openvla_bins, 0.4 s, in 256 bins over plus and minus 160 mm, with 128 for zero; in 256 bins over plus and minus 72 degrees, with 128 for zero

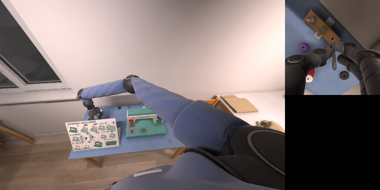R -461 253 993, 0 70 71, -69 51 -51, 2, tips 0 -10 176, 15 8 176, -15 21 178. Base. Head -20 45. Camera 1745, 0 -70 -71

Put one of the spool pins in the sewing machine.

146 71 73 128 128 128 1 128 128 128 128 128 128 128 128 128 128 128 128 128 128
